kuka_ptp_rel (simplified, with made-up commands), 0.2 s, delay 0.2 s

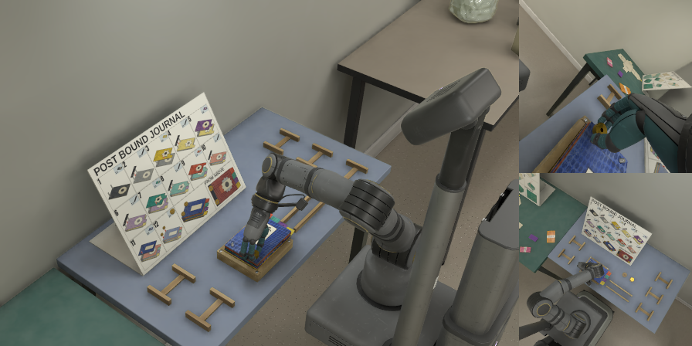R joints -93 37 -94 127 75 84 -126, 342 166 67, 0 0 -100, -4 100 0, 16, tips 13 23 105, 18 52 105, 3 52 106. Torso joints 458. Base. Camera -305 1083 1264, 44 -63 -64, -80 -60 4

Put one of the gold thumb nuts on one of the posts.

GRIP(17.5)
SET_thumb({thumb_x -0.1, thumb_y -12.3, thumb_z 3.0})
SET_index({index_x 0.4, index_y 5.9, index_z 0.8})
SET_middle({middle_x -0.5, middle_y 7.5, middle_z 2.7})
